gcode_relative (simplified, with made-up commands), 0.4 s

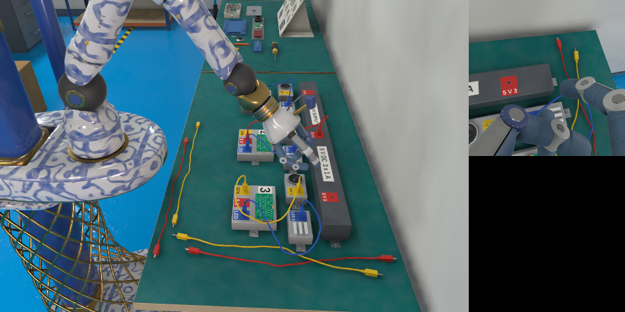R 618 -110 228, 68 -22 -70, -53 -81 -26, 34, tips 0 28 102, 20 12 146, -20 11 146. Base. Camera 484 -824 780, -5 79 -61, 100 5 -2

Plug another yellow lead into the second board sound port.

G91 G1 X39.0 Y-61.4 Z-40.0 A19.0 B0.4 C-17.1 S33.7
